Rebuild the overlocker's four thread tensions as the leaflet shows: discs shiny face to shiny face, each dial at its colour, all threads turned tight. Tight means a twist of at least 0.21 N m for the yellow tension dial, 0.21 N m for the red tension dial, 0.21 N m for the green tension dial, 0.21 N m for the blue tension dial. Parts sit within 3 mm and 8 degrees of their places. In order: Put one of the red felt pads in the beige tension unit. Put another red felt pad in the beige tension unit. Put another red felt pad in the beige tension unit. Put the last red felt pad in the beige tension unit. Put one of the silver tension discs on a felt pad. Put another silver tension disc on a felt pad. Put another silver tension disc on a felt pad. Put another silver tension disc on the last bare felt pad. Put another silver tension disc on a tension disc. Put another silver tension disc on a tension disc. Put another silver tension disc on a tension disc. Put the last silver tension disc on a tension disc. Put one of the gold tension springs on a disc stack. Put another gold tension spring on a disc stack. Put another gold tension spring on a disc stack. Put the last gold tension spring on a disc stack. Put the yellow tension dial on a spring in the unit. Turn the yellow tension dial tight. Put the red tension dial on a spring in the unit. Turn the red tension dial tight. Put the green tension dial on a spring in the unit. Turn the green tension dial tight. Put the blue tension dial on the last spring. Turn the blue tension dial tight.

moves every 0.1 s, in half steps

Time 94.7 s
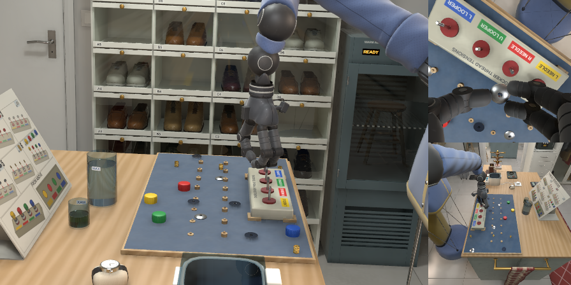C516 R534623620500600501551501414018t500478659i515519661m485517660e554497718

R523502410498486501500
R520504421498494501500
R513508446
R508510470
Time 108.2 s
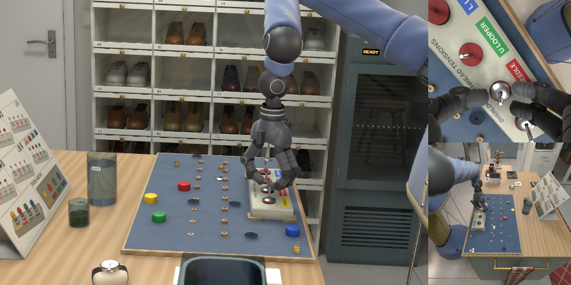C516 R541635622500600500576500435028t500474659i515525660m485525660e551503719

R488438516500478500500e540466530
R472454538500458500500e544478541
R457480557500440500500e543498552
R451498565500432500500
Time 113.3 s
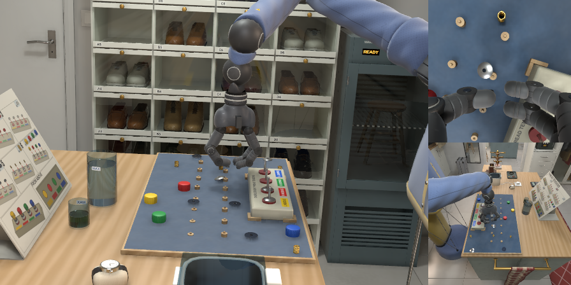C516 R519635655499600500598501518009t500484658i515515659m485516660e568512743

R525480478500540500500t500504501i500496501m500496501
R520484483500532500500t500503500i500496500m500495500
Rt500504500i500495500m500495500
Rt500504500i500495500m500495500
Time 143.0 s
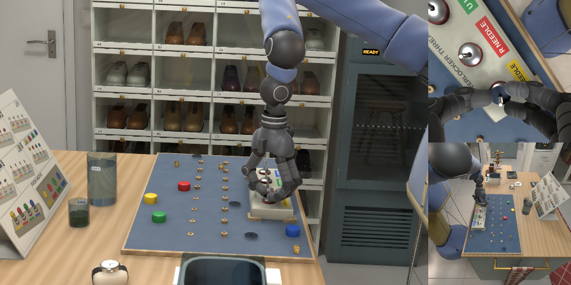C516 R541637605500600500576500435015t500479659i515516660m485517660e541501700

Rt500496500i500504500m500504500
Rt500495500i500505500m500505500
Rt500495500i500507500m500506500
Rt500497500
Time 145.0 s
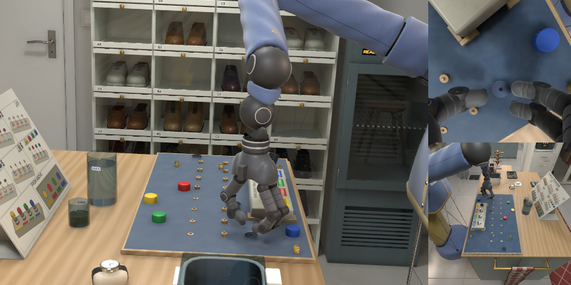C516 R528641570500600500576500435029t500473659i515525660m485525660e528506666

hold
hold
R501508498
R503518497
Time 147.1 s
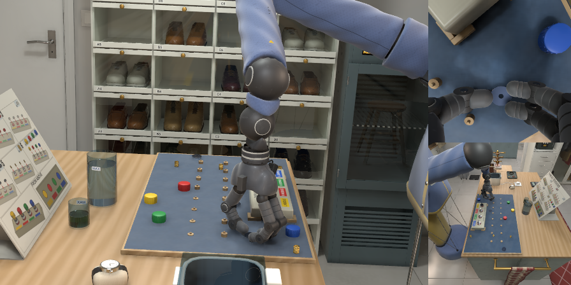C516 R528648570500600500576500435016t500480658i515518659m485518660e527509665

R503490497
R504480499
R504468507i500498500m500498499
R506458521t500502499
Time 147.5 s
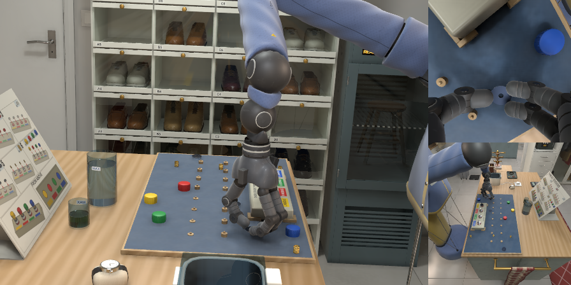C516 R529643571500600500576500435015t500480658i515518659m485518660e528507666

R509450543m500497499
R513448563e532462570
R517452576e537464581
R519458582e540474590
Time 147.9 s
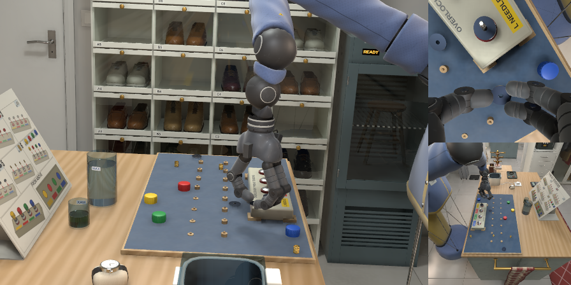C516 R532633586500600499576500435015t500480658i515517660m485518660e535499681

R520464586e544480589
R518466588
R519470590
R518474588
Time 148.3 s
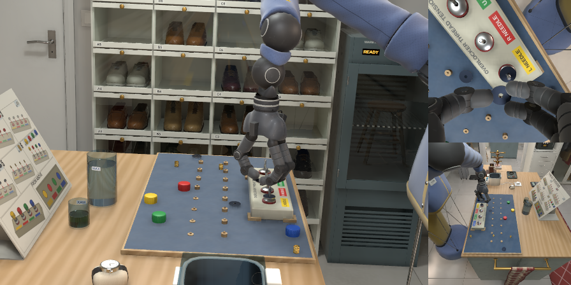C516 R535626606500600499576500435015t500480658i515517660m485518660e545495701

R518482580e549494579
R516488566
R511496545
R506500525
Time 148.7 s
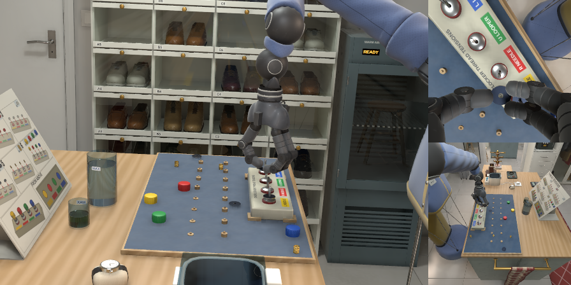C516 R538624619500600499576500435015t500480658i515517660m485518660e554495716

R503500510
hold
R501498498502502499500
hold
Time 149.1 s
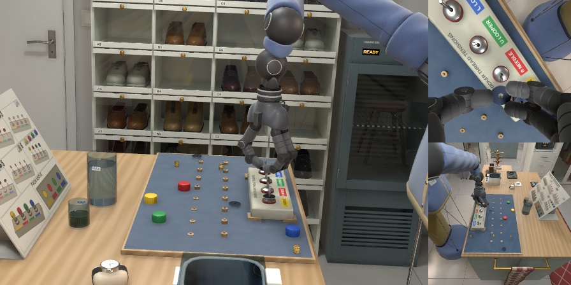C516 R538625620500600500575500434015t500480658i515517660m485518660e555495717

hold
R507502504
R514506511
R514510511
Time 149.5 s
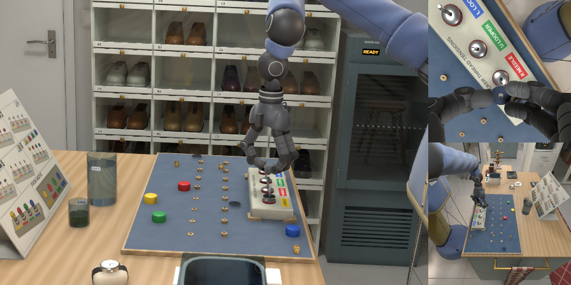C516 R540626621500600500575500434015t500480658i515517660m485518660e555496718

R511512507
R507512504
R506512500
R504508499
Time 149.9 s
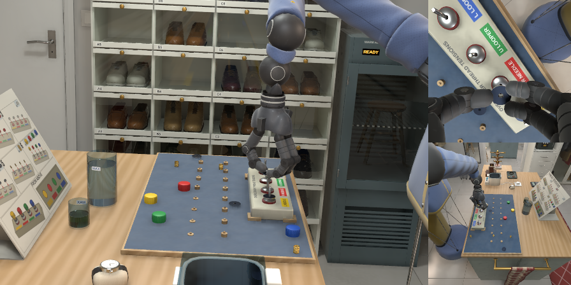C516 R541629622500600500575500434015t500480658i515517660m485518660e555498719

R501506498
R501504498
R501504498e501502502
R501502498
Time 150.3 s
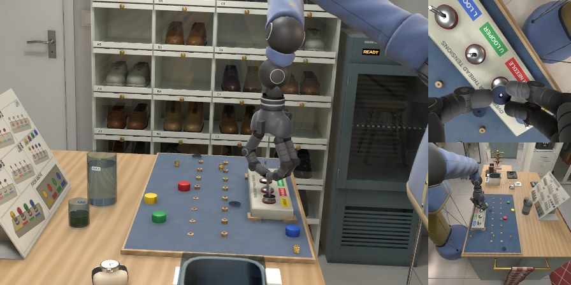C516 R541630622500600500575500434015t500480658i515517660m485518660e554498719

R503502497
hold
hold
hold
R501502498
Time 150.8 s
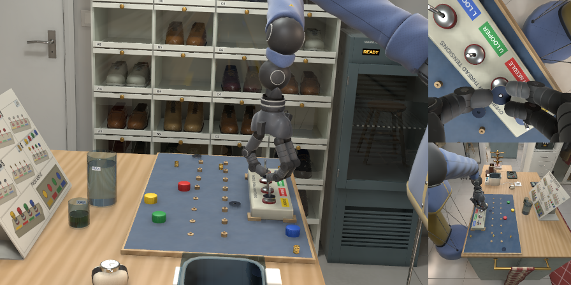C516 R541631622500600500575500434015t500480658i515517660m485518660e554499719

R501508498
R501514498
R501518498
R501518498
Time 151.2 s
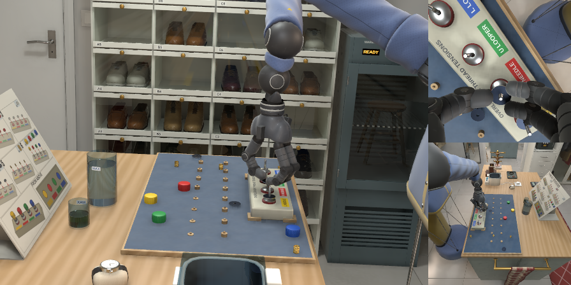C516 R541634622500600500575500434015t500480658i515517660m485518660e552501718

R501516498t500502500
R501510498t500501500i500499500m500499500
Rt500499500i500501500m500501500
R504498499t500498500i500503500m500503500
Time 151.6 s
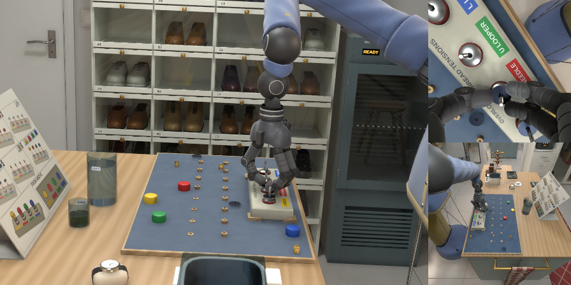C516 R541637622500600500575500434015t500480659i515517660m485518660e551503718

Rt500496500i500504500m500504500
R501498498t500495500i500505500m500505500
Rt500495500i500505500m500505500
Rt500497500i500504500m500504500
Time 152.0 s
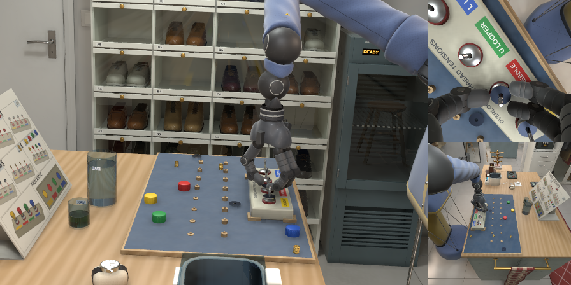C516 R541637622500600500575500434025t500475659i515522660m485522660e551503718

hold
R501496498
R501484498i500501500
R499468498500502500500
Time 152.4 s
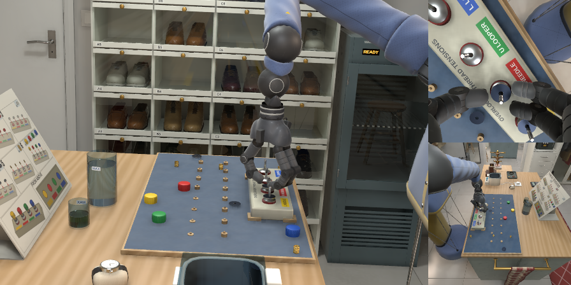C516 R541635622500600500575500434029t500473659i515525660m485525660e551502718

R488452493500516500500e520472504
R469450486500534500500e513472496
R445486477500558500500e488500481
R429530471500574500500
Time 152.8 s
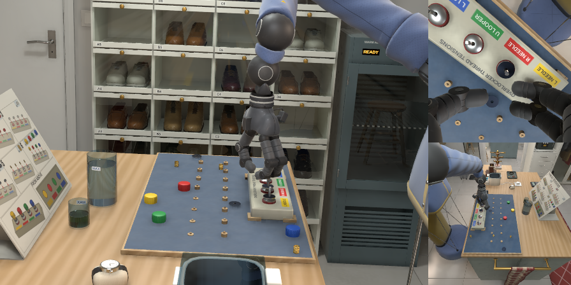C516 R532630619500600500550500413029t500473659i515525660m485525660e552498716

R429554473502570499500
R444554479501556502500
R467542487501532502500
R488526493501512502500
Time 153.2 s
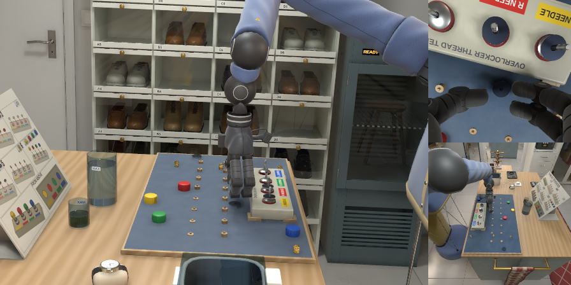C516 R521640616501600500518500402029t500473659i515525660m485525660e544508711

R497510497
R501502498
hold
hold
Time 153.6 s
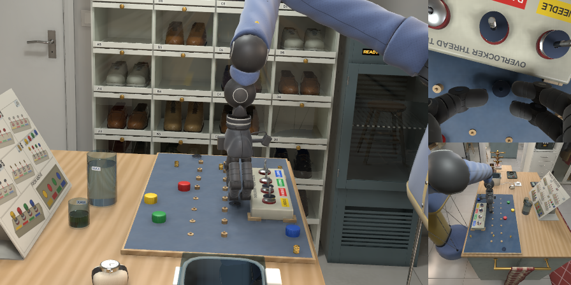C516 R520641616500600500518500402029t500473659i515525660m485525660e543509710

R501508498
R503518497e494514500
R503524497e493514498
R503522497
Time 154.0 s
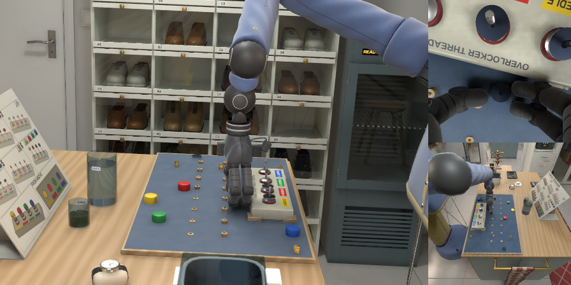C516 R521646615500600500518500402029t500473659i515525660m485525660e542511709

R501516498
R502508499
R502504499
hold
hold
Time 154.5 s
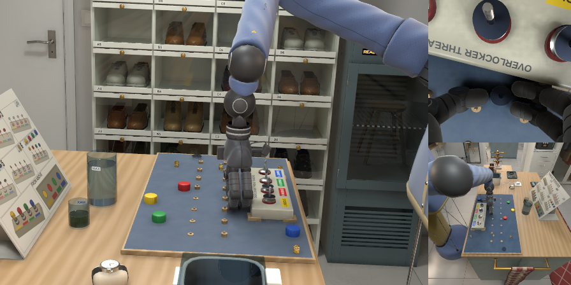C516 R520648615500600500518500402029t500473659i515525660m485525660e541512709

Rt500505500i500495500m500495500
hold
hold
Rt500503500i500495500m500496500
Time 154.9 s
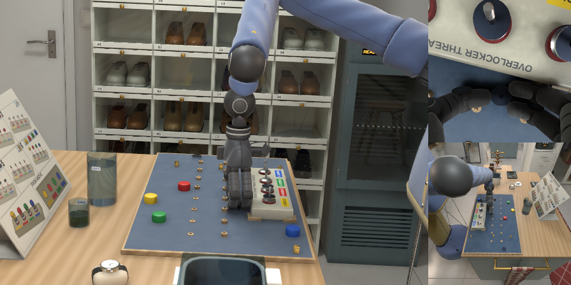C516 R520648616500600500518500402021t500477658i515521660m485521660e541512709

Rt500503500m500496500
R503500497
Rt500499500i500500501m500500501
Rt500501499i500499500m500499500
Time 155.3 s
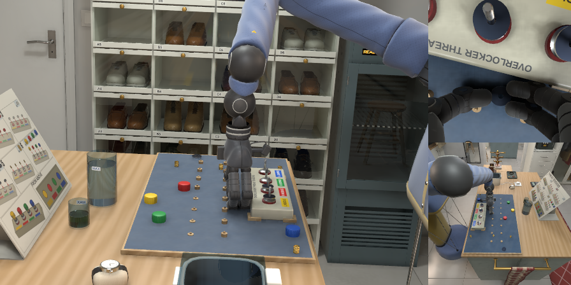C516 R520648615500600500518500402018t500478658i515518660m485519660e541512709

Ri500499499m500499499
Rt500503499i500498499m500498499
hold
Rm500498500
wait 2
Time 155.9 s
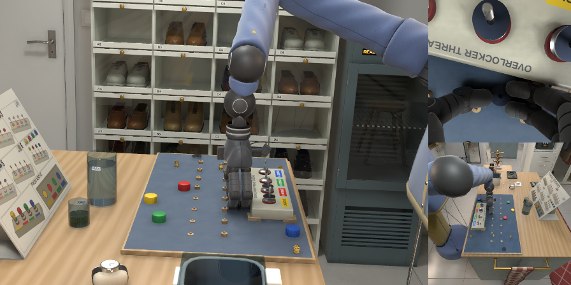C516 R521648615500600500518500402017t500479658i515517659m485518659e541512709

R502490499
R502478499
R504460499500496500500t500502499i500498500m500498499
R504444501500490500500
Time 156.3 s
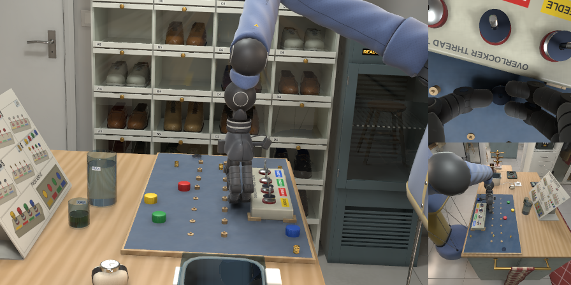C516 R521642616500600500520500402015t500479658i515517659m485518660e542510710

R508422506500482500500e532452517
R515408514500474500500t500503499m500497499e547436523
R525406528500470500500
R536416542502470499500i500498499
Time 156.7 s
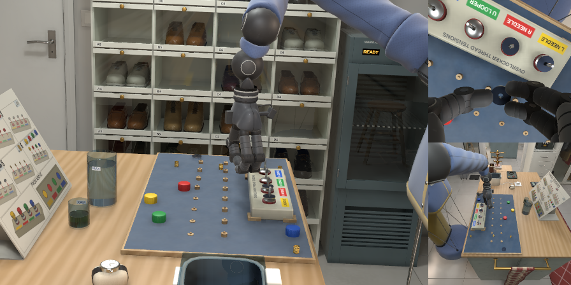C516 R525623621500600500538500408015t500480658i515517660m485518660e552497716

R547444559502470499500
R554474569499472498500e564494575
R554506567499476498500e552512570
R543526554502484499500
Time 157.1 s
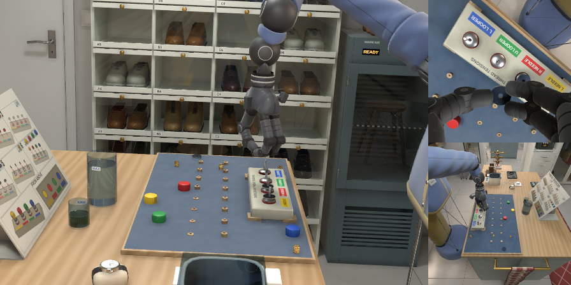C516 R536620635499600499556500417015t500480658i515517660m485518660e566494730

R528532531502492499500
R514524512
R506512500
R501502498502500499500
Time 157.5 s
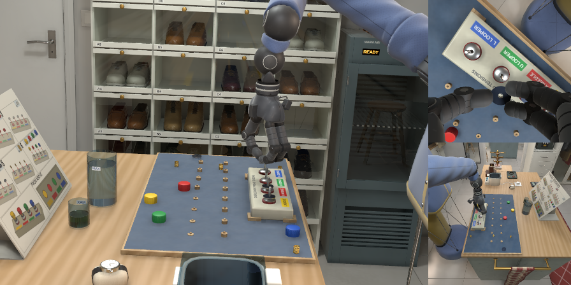C516 R538625638500600500557500418015t500480658i515517660m485518660e567499734

hold
hold
R509502503
R515506508
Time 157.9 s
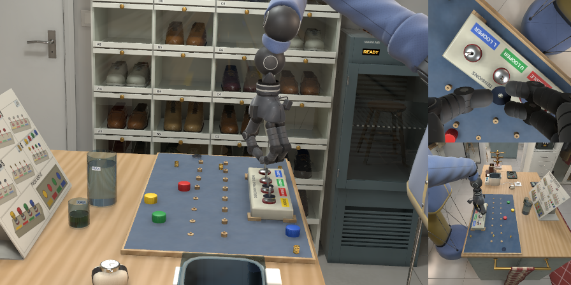C516 R539625639500600500558500418015t500480658i515517660m485518660e567499734

R517510507
R514512504
R511512501
R506510500
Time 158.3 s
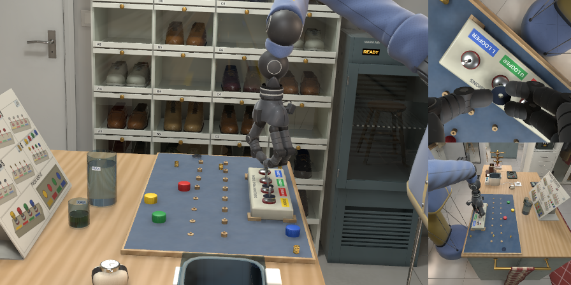C516 R541628640500600500558500418015t500480658i515517660m485518660e567501736

R504508499
R501504498
R501502498
R501504498
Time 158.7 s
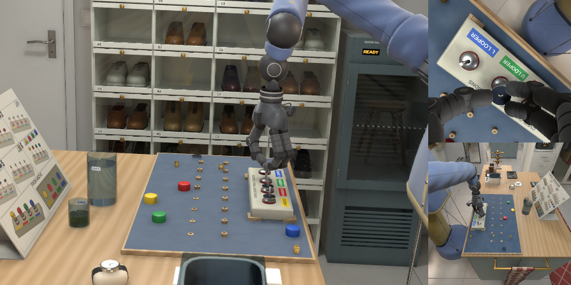C516 R541630640500600500558500418015t500480658i515517660m485518660e566502736

R501504498
R501502498e504502505
hold
hold
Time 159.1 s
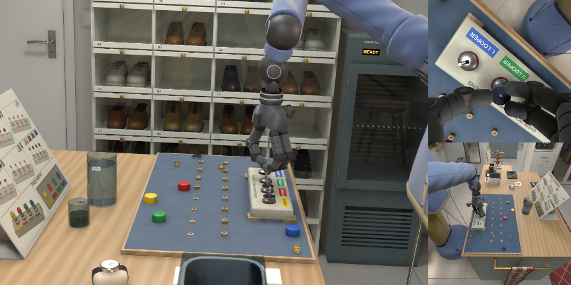C516 R541631640500600500558500418015t500480658i515517660m485518660e566502735

hold
hold
R502504499
R502508499
R501514498
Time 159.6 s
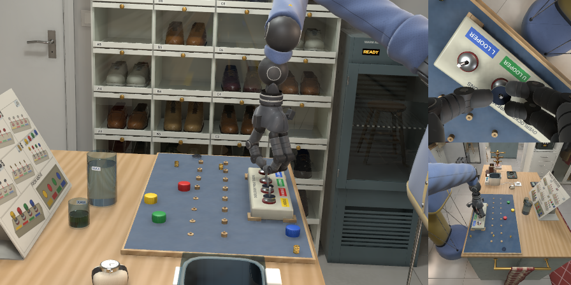C516 R541632640500600500558500418015t500480658i515517660m485518660e566503736

R501518498
R503518497
R503514497t500502500
R501510498t500501500i500499500m500499500
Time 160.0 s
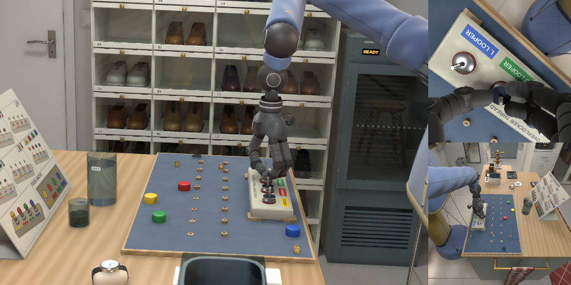C516 R541636640500600500557500418015t500480659i515517660m485517660e563506735

R501504498t500499500i500501500m500501500
Rt500498499i500503500m500503500
Rt500496500i500504500m500504500
Rt500495500i500505500m500505500
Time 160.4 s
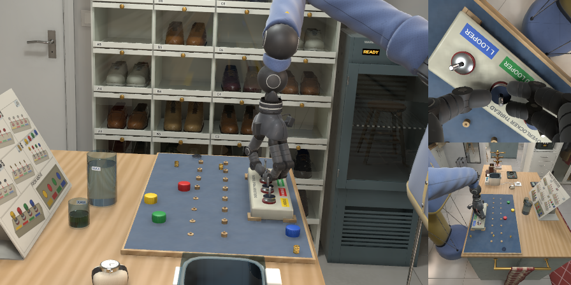C516 R541637640500600500558500418020t500477658i515519660m485520660e563506735

Ri500506500m500505500
Rt500497500
hold
R502496499
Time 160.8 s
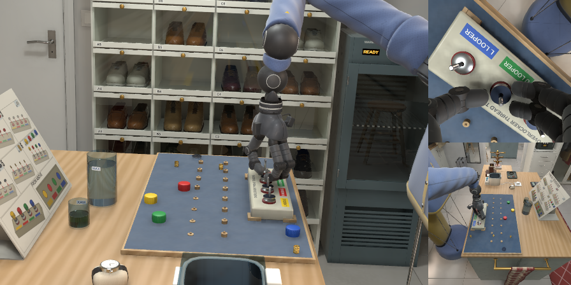C516 R541637640500600500558500418028t500474658i515524660m485524660e563506735

R502482499
R500466500500502500500e520482511
R488452516500510500500e536478523
R476446537500518500500e551482537
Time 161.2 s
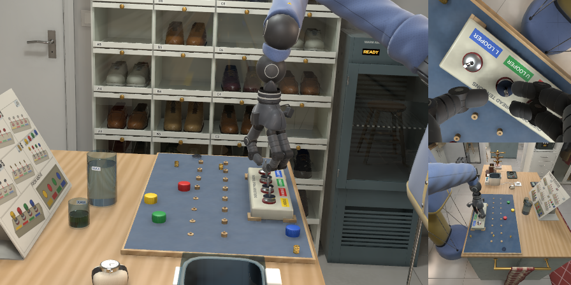C516 R539629643500600500553500415029t500474658i515525660m485525660e567502737

R460460560500530500500
R446478577500540500500
R440492585502546499500
R440498585502548501500e537524541
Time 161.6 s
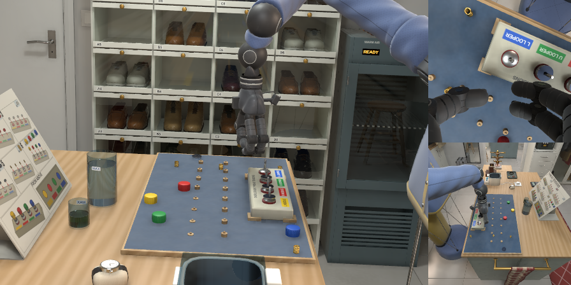C516 R528625660501600499526499403029t500473658i515525660m485525660e578505748

R441504582502550501500e532524536
R441506582502552501500e526526532
R440510585502554501500e521528527
R440514585502554501500e516530525
